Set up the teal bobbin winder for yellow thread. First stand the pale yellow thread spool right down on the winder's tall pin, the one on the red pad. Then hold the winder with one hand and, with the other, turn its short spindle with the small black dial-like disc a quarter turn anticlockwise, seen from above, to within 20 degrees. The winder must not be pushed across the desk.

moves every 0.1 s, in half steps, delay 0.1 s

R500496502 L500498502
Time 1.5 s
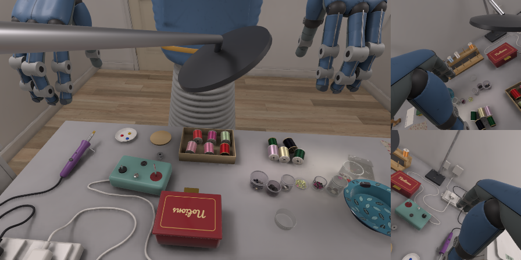C540 R430560371500600500494500400154t526483696i537667699m507668700r478668694e426397454 L570551374500600500506500600154t526517696i537333698m507332700r478331694e580388456

Li499500500m500503500
Li496500500m500531498r500517502
L500496502i493500499m501569477r500566490
Li492500499m503586440r502593454
Li494500499m503562433r504579417
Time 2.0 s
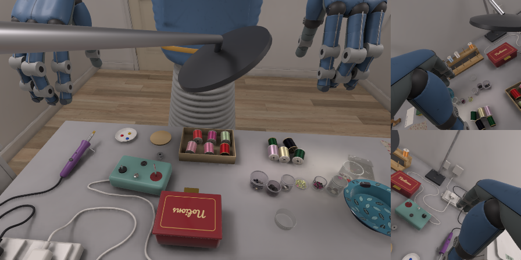C540 R430560371500600500494500400154t526483696i537667699m507668700r478668694e426397454 L570552374500600500506500600141t526517696i533334698m507368695r478357695e580388456

Lm503526452r504537426
Lm501506481
Lm500502490
Lm500501493
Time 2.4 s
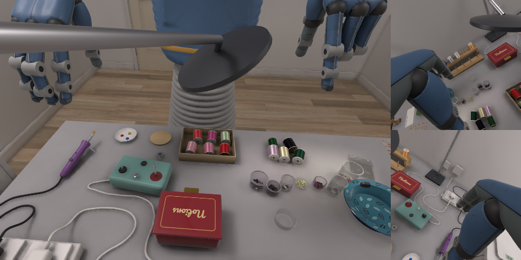C540 R430560371500600500494500400154t526483696i537667699m507668700r478668694e426397454 L570551374500600500506500600110t527518696i527334697m511429627r482436609e580388457

Lm500500495
hold
L500518500500502500500t500493502i499516503
L499562494500504500500t500489502i499520503
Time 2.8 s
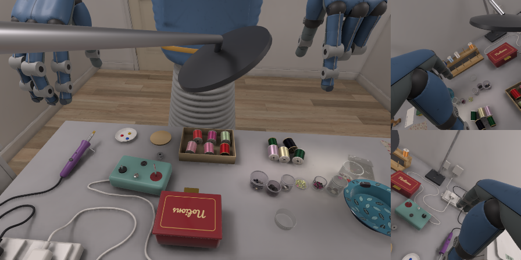C540 R430560371500600500494500400154t526483696i537667699m507668700r478668694e426397454 L570551374500600500506500600110t526518696i527334697m510430620r482436607e580388456

L499608488500508500500t500489501i500517501
L498636482500510500500t500488500i500511500
L496644480498512500500t500490500i500510500
L496644482498510500500t500488500i500512500
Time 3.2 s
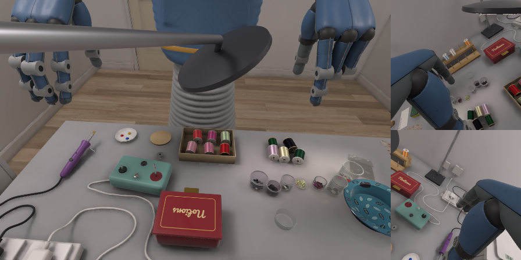C540 R430560371500600500494500400154t526483696i537667699m507668700r478668694e426397454 L569565372501600501510499600086t527504698i527355700m510430620r482436607e581397444

L497642484498512500500t500488500i500511500
R501496506 L497642484496510500500t500489500i500511500
L497622486496510502500t500489500i500512500
L499580492t500490500i500512500
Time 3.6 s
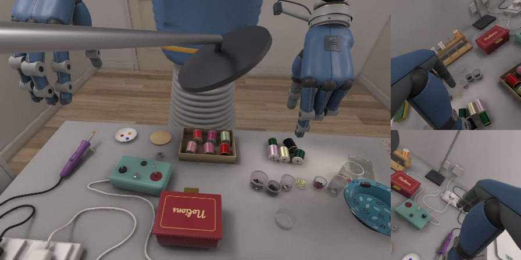C540 R430560371500600500494500400154t526483696i537667699m507668700r478668694e426396454 L569589369501600501516499599064t527490698i527369700m510430620r482436607e584417427

Lt499490500i500512500
L500504502498500500500t500490500i500505500
Lt500490500i500506500
Lt500490500
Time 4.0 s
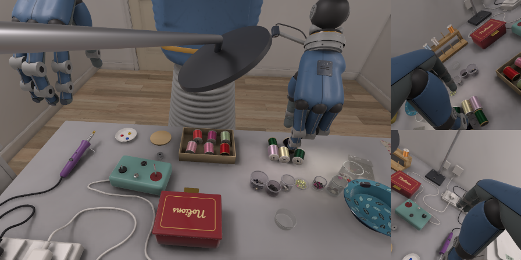C540 R431560371500600500494500400154t526483696i537667699m507668700r478668694e426396455 L569599367500600500519500598045t526477698i527383700m511430620r482436607e586427420

Lt500496500i500501500
Lt500493499i501509499m500500498r500499498
L500496500t500496500i500501500m500499500r500500499
L500494502t500491499i500507499m500500499r500500499
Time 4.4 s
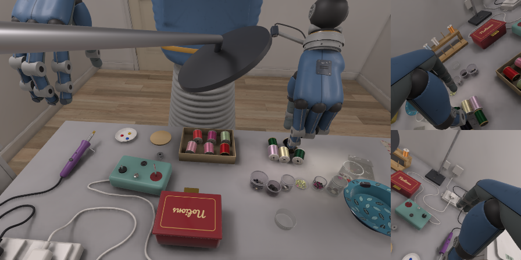C540 R430560371500600500494500400154t526483696i537667699m507668700r478668694e426396454 L569599368500600500519500598035t527468698i527386700m511430619r482436607e585427420

Lt500498500i499497500m500500501r500500501
hold
hold
hold
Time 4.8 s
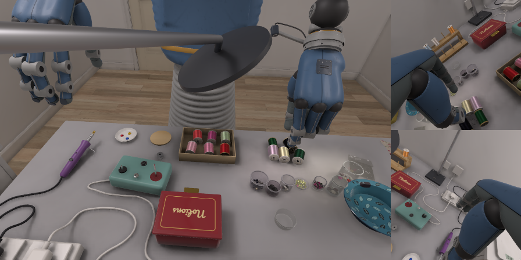C540 R430560371500600500494500400154t526483696i537667699m507668700r478668694e426396454 L569599368500600500519500598028t527463698i527388700m511430619r482435606e585427421

hold
Rm500499500
Ri497500500m500481501r500490501
Ri493500499m501432480r500449496
Ri491500499m503410442r502404458
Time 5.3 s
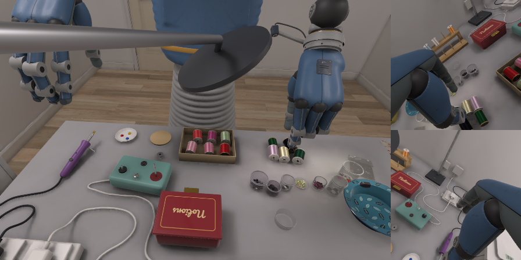C540 R430560371500600500494500400153t526483696i535667698m507655700r478662694e426396454 L569599368500600500519500598030t527464698i527387700m511430619r482435607e585427421

Ri493500499m503430430r503415426
Rm503471448r503454422
Rr502490454
Rm500498490
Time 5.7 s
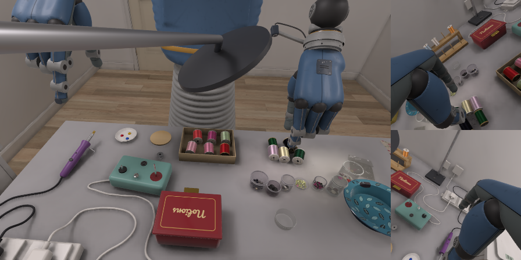C540 R430560371500600500494500400110t526482696i527666697m510570628r481565616e426396454 L569599368500600500519500598030t527464698i527387700m511430619r482435607e585427421

Rm500500493r500500495
hold
Rr500500499
hold
hold
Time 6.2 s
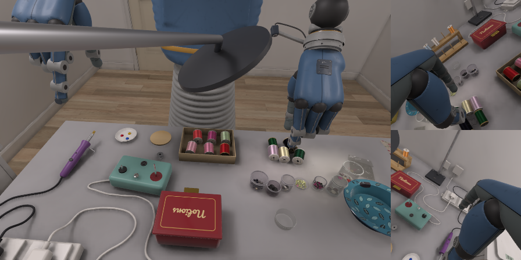C540 R430560371500600500494500400110t526482696i527666697m510570620r481564606e426396454 L569599368500600500519500598030t527464698i527387700m511430619r482435607e585427421

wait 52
Rt500502501i499492502 L502526500500494500500
Rt500510502i500481502 L502556498500490500500
Rt500511502i500481502 L502578500500490500500
Rt500512500i500487500 L500578500
Rt500511500i500488500 L500558502
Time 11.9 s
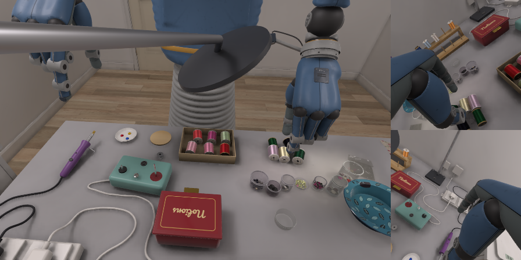C540 R430560371500600500494500400093t527491698i527649700m510570620r481564606e426396454 L569606367500600501515499599030t527464698i527387700m511430619r482435607e583433417

Rt500510500i500488500 L500542504
Rt500512500i500487500 L500530504
Rt500512500i500488500 L500524502
Rt500511500i500488497 L500516502
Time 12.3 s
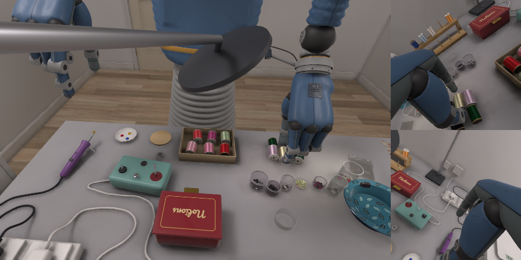C540 R430560371500600500494500400072t527504698i527634700m510570620r481564606e426396454 L569615367500600500514500599030t527464698i527387700m511430619r482435607e582441414

Rt500511500i501488491
Rt500510500i503488483
Rt499510500i503490482
Rt500510495i501497491
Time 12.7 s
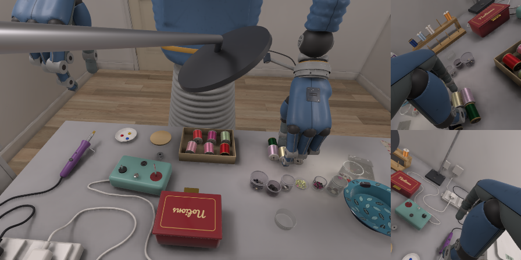C540 R430560371500600500494500400049t527519698i528617690m511570620r481564606e426396454 L569617367500600500514500599030t527464698i527387700m511430619r482435607e582444413

Rt501510490i500498496
Rt502511483i500499499
Rt502510482
R500494504t501504490 L500498504
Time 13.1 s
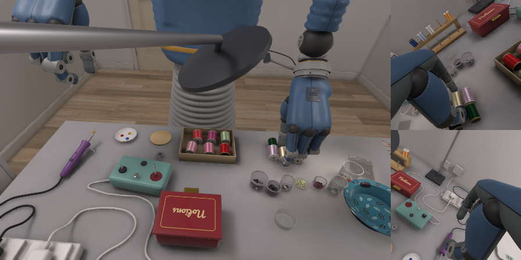C540 R430560371500600500494500400032t528533688i530612679m511570620r481564606e426396454 L569617367500600500514500599030t527464698i527387700m511430619r482435607e582444413

Rt501502494
Rt500502504i501496498m500500498r500500499
Rt500499502i500500499m501500500r500501500
Rt500501499i500501500m500500501r500500501
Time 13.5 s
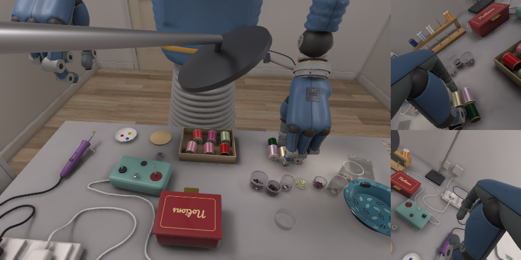C540 R430560371500600500494500400027t529538677i530610678m511570619r481564606e426396455 L569617367500600500514500599030t527464698i527387700m511430619r482435607e582444413

Rm500500501r500500501 L500496502
Rt500501497
Lt500492500i501508500
Lt500489500i501511500
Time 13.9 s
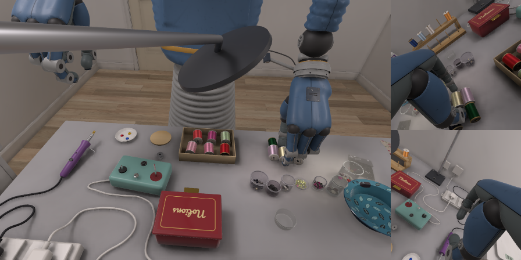C540 R430560371500600500494500400026t529539676i530611678m511570620r481564607e426396455 L569617367500600500514500599029t527464698i527387700m511430619r482435607e582444413

Lt500489500i501512500
Lt500501500i500501500
Lt500498499i500503499m500500499r500500498
Lt501493498i501507498m500501495r500500495
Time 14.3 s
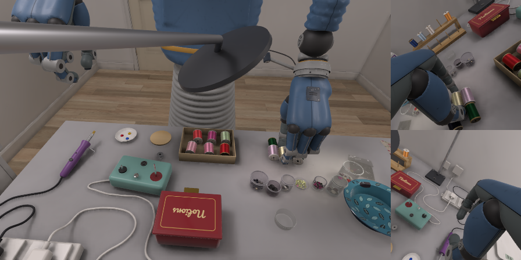C540 R430560371500600500494500400026t529539676i530611678m511570620r481564607e426396455 L569617367500600500514500599021t526459698i528393700m511430619r482435606e582444413

Lt501490498i501510498
Lm500501495r500500495
R508506501499498494500 L500480502t501489498i502511498m500500495r500500495
R522520500503494484500 L498448502m500500495
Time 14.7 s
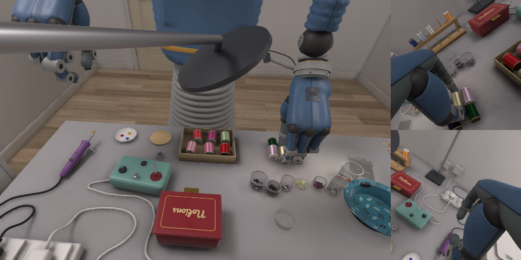C540 R430560371500600500494500400026t529539676i530611678m511570620r481564607e426396455 L569617367500600500514500599019t527458698i528394700m511431614r482435601e582444413

R536534501504490474500 L484426505494506503500m500500495r500499496
R542540500505488469500 L459424510487514509500m500500495r500499496
R544540500505488465500 L433444516479524516500
R546540500503488466500 L417466517476530520500m500500495r500499496
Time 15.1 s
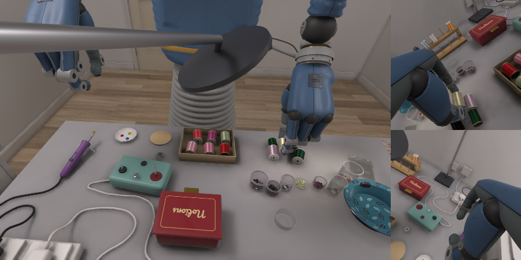C540 R437565371513599503500504400026t529539676i530611678m511570620r481564607e412402452 L565607368498600496518505598019t527457698i529394700m511431607r482434595e583436416

R546540500503488464500 L411478518474534522500
R546542502503488464500 L409486518474536524500m500499497r500498497
R546542500503488464500 L409486518472536525500m500498498
R546542502503488464500 L409488518472534527500m500498498r499498498
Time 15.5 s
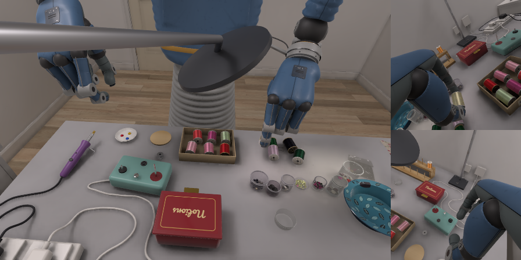C540 R446572371530595508508506401026t529539676i530611678m511570620r481564607e388416451 L550603370485597483535521591020t527457698i529394700m511430603r482433591e591439415

R548540500503490464500 L411488518472534527500
R548542500503490464500 L409488516474534526500
R546540500503490464500 L413490516474534524500
R544540500503490466500 L415490515474534524500
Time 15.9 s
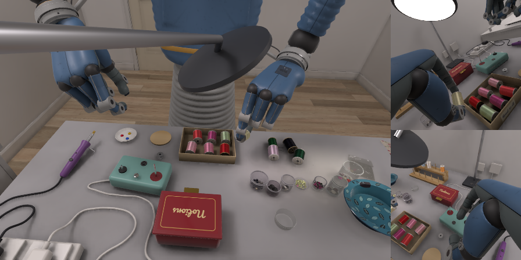C540 R455580371547587514517507402026t529539676i530611678m511570620r481564607e368439451 L535601371469591472547540579020t527457698i529394700m511429601r481431590e597449412

R540538501503492466500 L419490515476532522500
R540536501501492468500 L423490515476532522500
R540538501501494468500e456674520 L423490513476530522500
R540538501501494468500e475664516 L421492513476532522500e495554488
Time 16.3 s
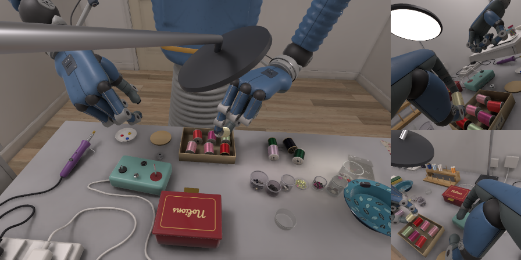C540 R463587371561576521526507404026t529539676i530611678m511570620r481564607e354471454 L519599373452581467555557560020t527457698i529394700m511429601r481431590e597462409

R542540500503494466500e491656511 L421490513476532522500e475574488
R544542500503492466500e505652506 L419492513474532522500e467576489
R548542500503492464500e518650500 L415490513474532524500
R552544497503492464500e530646497 L411490512472534525500
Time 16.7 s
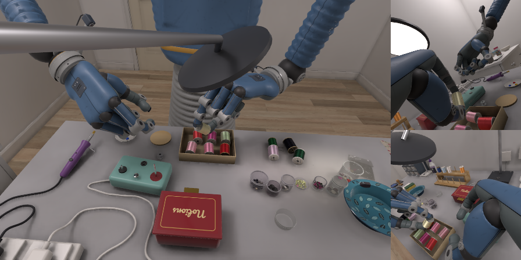C540 R471593371572564528533504406026t529539676i530611678m511570620r481564607e353493454 L504597375437570466557571541020t527457698i529394700m511429601r481431590e593472407

R554546501503492466500e541642492 L413492512474534524500
R561538509504494472500 L433492510480526520500
R572522522 L460494507
R573508528 L486494505494504505500
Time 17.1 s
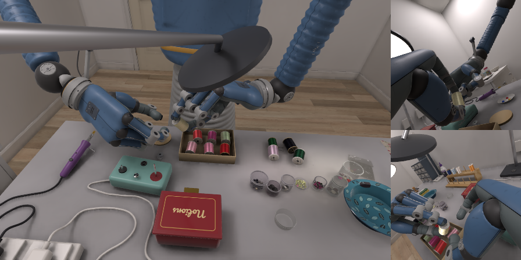C540 R480599372580550533538501408026t529539676i530611678m511570620r481564607e359511453 L491596376424558470553582522020t527457698i529394700m511429601r481431590e587483406

R567500528
R544498518
Lt502489498i500510497m500499500
hold
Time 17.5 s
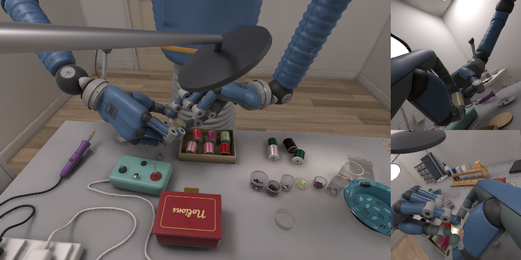C540 R489600376580550532537500407026t529539676i530611678m511570620r481564607e360513453 L491595377424557469553582521020t527457698i529394700m511429601r481431590e587483406

R502498502
hold
hold
hold
hold
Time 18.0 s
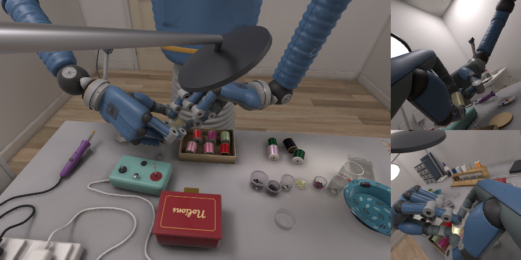C540 R489600375581550532537500407026t529539676i530611678m511570620r481564607e360514453 L491596376424557469553582521021t527457698i528394700m511428601r481431590e587483406

hold
R504496504 L504496502
hold
hold
R502496502
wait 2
R500496502t500504500i500494500
R498496500t500511500i501488500
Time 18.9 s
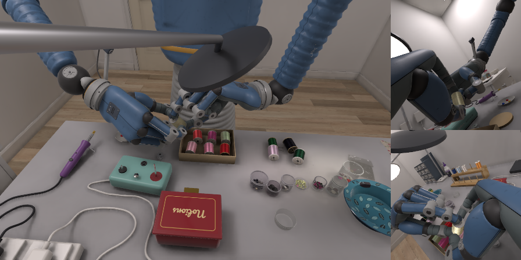C540 R489600376581550532537500407026t529539676i530611678m511570620r481564607e360514453 L491596376424557469553582521021t527457698i528394700m511428601r481431590e587483406

Rt500510500i501488500
Rt500512500i501488500
Rt500504500i500501500
R502496504t501499499i501497498m500500499r500500498
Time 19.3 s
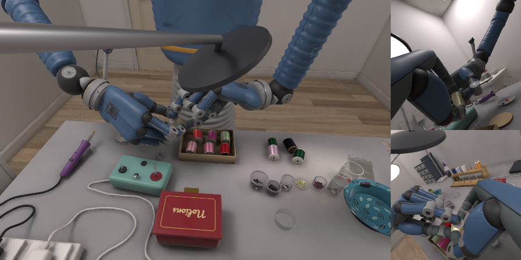C540 R489600375581550532537500407011t529548677i531601680m511570620r481564607e360514453 L491596377424557469553582521021t528457698i528394700m511428601r481431590e587483406

Rt501501497i501493496m500499495r500500495
Rt501504497i502489495
Rm500499495r500500495
Rt501508498i502489497m500500495r500500495 L502498500
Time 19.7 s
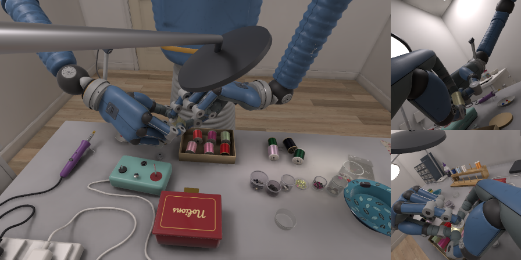C540 R489600375581550532537500407011t530548675i532600678m511569616r481565603e360514453 L491595377424557470553582521021t528457698i528394700m511428601r481431590e587483406

Rm500500495 Lt500495499i501505499
Rm500500495r500501496 L504498500t499500500i500501500
Rm500500495r500501496 L504496500t500502500i500499500
Rm500500495r500501496 L506496501t500503500i500497500
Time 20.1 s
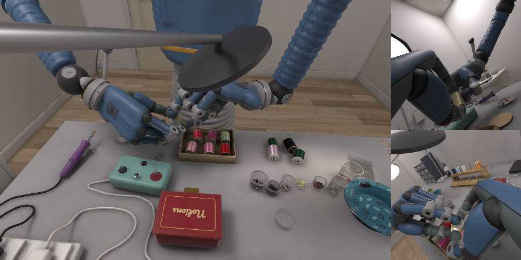C540 R489600375581550532537500407010t530548676i532599679m511569610r481565597e360514453 L491596377424557470553582521021t528458698i528393700m511428601r481431590e587483406

Rm500500495r500501496 L520484504t500504500i500496500
L547464510502500498500t499505500i499494500m500501504r500502504
R493494487497502506500t501509497m500502497r500502497 L559458487503496490500i499496500m500501509r500502508
R479488462492504519500 L549472444508492475500t499502500m500501509r501502508
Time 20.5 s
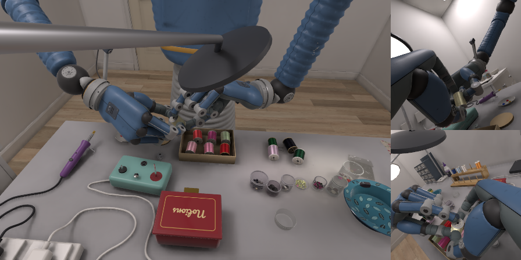C540 R489600375581550532537500407010t530548676i532599679m511569604r481566592e360514453 L493594377424558469553582522028t528462698i528389700m511428602r481432591e588481407

R464482437489506531500 L525496399511490465500t499501500m500500510r501501509
R455480420487506539500 L509512371514488457500m500500504r501501508
R451480416486504543500 L502518363514486455500m500500503r500502507
R453480416486504543500 L502518363514484453500m499500504
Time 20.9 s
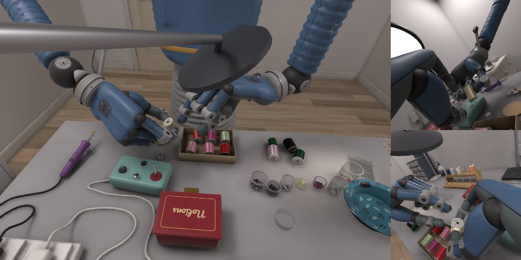C540 R484599367575561527534500406011t530548676i532599679m511571602r481568591e361504449 L500593364436570470564571528031t527464698i527386700m511429613r482434602e587467407

R453478418484504544500 L502512387509486461500
R455478420484506544500 L504504429m500500504r500500501
R453480418484506546500 L504498472499494488500m500500503
R455480418484506546500
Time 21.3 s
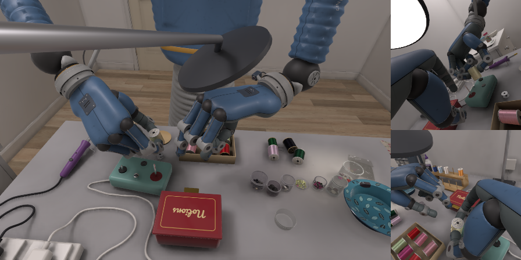C540 R475598353560578520531500405011t530548676i532599679m511571602r481568591e368484440 L501597345455585473576553537031t527464698i527386700m511430617r482436606e576459409

R462482431487504539500 L502494504
R476486456 Lm500500501
hold
hold
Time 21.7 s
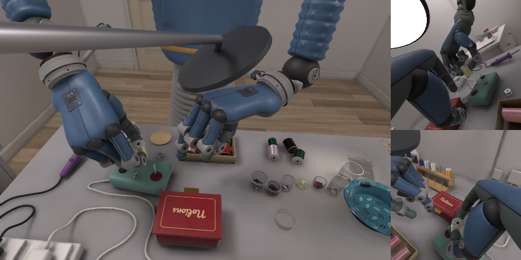C540 R467596340543589513529500404011t530548676i532599679m511571602r481568591e380467432 L502597344457585471577552538031t527464698i527386700m511430619r482436606e575458409

R502498504
R502498504498500502500 L502496502
hold
hold
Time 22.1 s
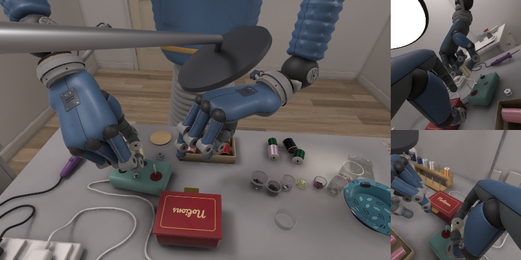C540 R466596340541590512529500404011t530548676i532599679m511571602r481568591e381466432 L501597344457585471577552538031t527464698i527386700m511430619r482436606e575458409

R520498500500500500500
R538500499
R556508497
R556516495
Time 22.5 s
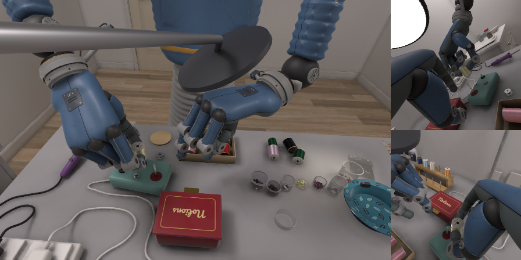C540 R469596339541590512529500404011t530548676i532599679m511571602r481568591e382466431 L501597344457585471577552538031t527464698i527386700m511430619r482436606e575458409

R542518498500500500500
R522514500
R506510501
R500508502
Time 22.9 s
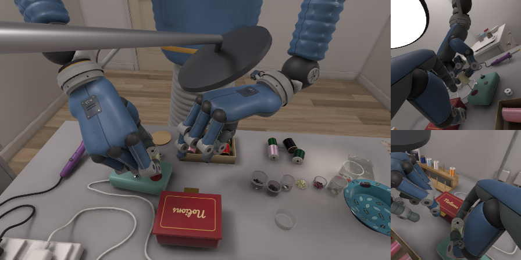C540 R476599339541590513529500404011t530548676i532599679m511571602r481568591e388468427 L501597344457585471577552538031t527464698i527386700m511430619r482436606e575458409

R500508502
hold
hold
hold
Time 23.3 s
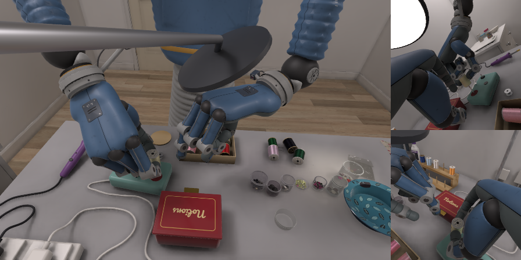C540 R476601338541590512529500404011t530548676i532599679m511571602r481568591e388470427 L501597344457585471577552538031t527464698i527386700m511430619r482436606e575458409

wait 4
R500494502
hold
hold
R502510504
